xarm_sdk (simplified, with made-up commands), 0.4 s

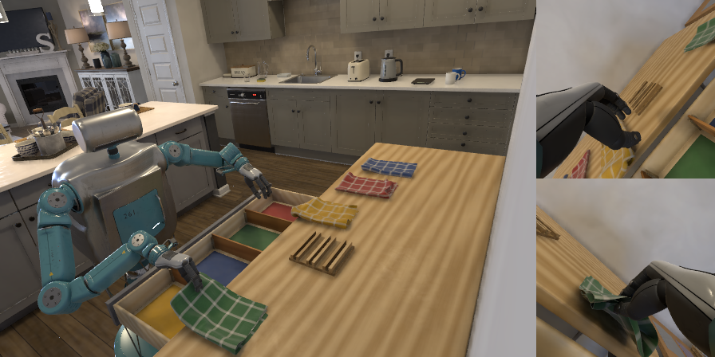R 605 -140 934, 60 0 -80, 80 0 60, 1, tips 15 34 125, 19 50 125, 5 50 127. L 525 302 993, 39 0 -92, -90 20 -38, 36, tips 15 -22 124, 21 -72 125, 4 -72 125. Base. Camera 1274 -601 1616, -56 71 -43, 81 57 -11
right.set_servo_cartesian([605.0, -139.7, 933.5, 142.9, -0.2, 89.8])
right.set_gripper_position(10)
right.move_thumb(14.5, 33.7, 125.1)
right.move_index(19.2, 50.1, 125.4)
right.move_middle(5.1, 49.5, 126.5)
left.set_servo_cartesian([524.9, 302.3, 992.8, -157.5, 4.6, -100.5])
left.set_gripper_position(317)
left.move_thumb(15.1, -21.5, 124.2)
left.move_index(21.1, -72.2, 125.1)
left.move_middle(4.3, -72.4, 124.8)
base.move(0.0, 0.0, 0.0)

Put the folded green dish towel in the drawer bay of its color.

right.set_servo_cartesian([611.7, -139.6, 954.2, 146.9, -0.1, 89.5])
right.set_gripper_position(0)
right.move_thumb(17.2, 57.5, 116.6)
right.move_index(19.6, 35.6, 119.0)
right.move_middle(5.0, 40.0, 121.2)
left.set_servo_cartesian([524.9, 302.3, 993.0, -157.5, 4.6, -100.5])
left.set_gripper_position(319)
left.move_thumb(15.0, -21.3, 124.1)
left.move_index(21.6, -72.4, 125.1)
left.move_middle(4.4, -72.0, 124.7)
base.move(-0.1, 0.0, 0.0)
